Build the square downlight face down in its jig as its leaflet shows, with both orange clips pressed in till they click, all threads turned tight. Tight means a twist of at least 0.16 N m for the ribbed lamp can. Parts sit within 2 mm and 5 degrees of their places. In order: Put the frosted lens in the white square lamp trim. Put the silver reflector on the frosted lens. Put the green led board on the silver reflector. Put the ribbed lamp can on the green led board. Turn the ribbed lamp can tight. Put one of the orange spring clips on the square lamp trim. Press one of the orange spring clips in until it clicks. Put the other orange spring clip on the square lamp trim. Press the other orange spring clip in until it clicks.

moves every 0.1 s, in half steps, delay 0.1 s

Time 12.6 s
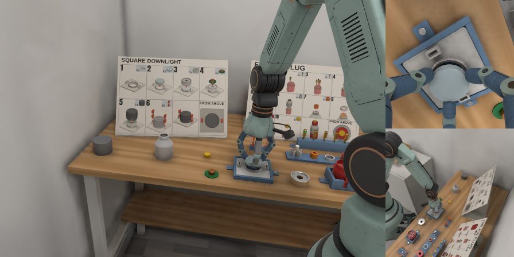C525 R554615436500600500407500464044t500470646i525515646m474514646e563479389

R500510500
R500508500
R500508500
R500508500m516491494
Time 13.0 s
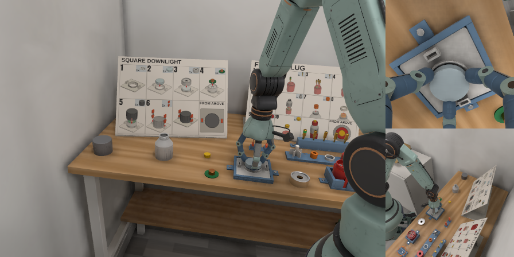C525 R554617436500600500407500464044t500470646i525515646m474514646e563480390

R500508500
R500508500
R500500500i485490494
hold
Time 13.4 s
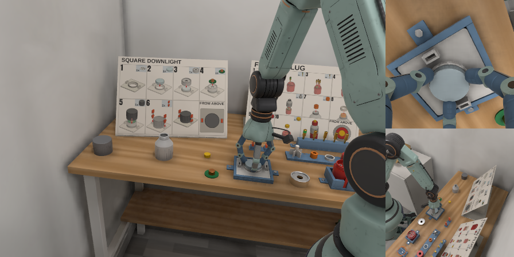C525 R554617435500600500407500464044t500470646i525515646m474515646e563480391

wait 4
Rt500512496i486491494m515491494
Rt500505499i494496498m507496498
Rt500499500i501500500m499500500
Rt500497500i502501500m498501500
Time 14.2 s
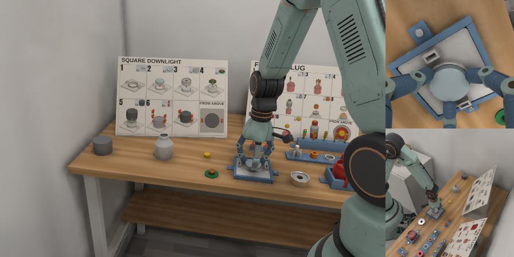C525 R554617436500600500407500464045t500469646i526515646m474515646e563480391

Rt500496500i503502500m496502500
Rt500490500i510506500m490506500
hold
Rt500494500i507504500m494504500
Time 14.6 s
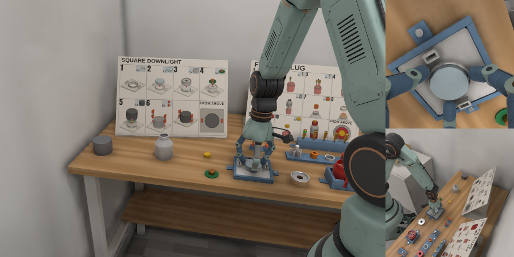C525 R554617436500600500407500464059t500462647i532518646m468518647e563480391

hold
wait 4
R500498500
R500496500
R500492500
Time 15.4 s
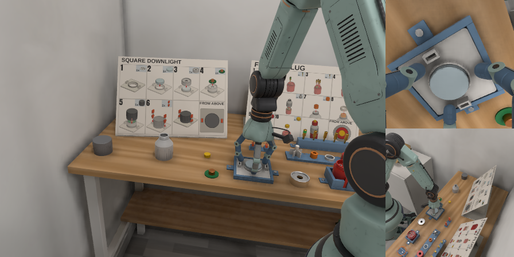C525 R554617436500600500407500464068t500458646i536521646m464521647e563480391

R500484500
R500470500
R500456500
R505436497500498500500
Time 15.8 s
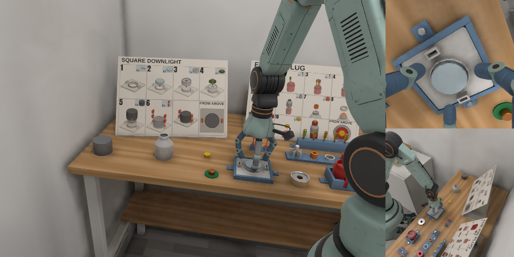C525 R554612436500600500407500464068t500458646i536521646m464521647e564477386

R513420495
R534424487500496500500
R555442476
R573464469498496500500
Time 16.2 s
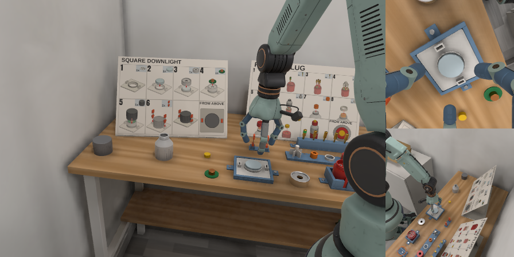C525 R559596433500600501407500462068t500458646i536521646m464521647e570470372

R579484467
R584500466500496498500
R584512464500496498500
R571528469
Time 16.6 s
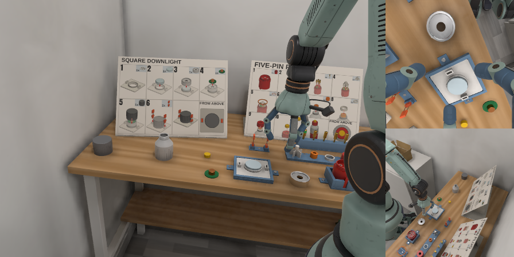C525 R576594426499600501408500460068t500458646i536521646m464521647e573468365

R552544479498498498500
R529548490
R511544496500498498500
R502534498
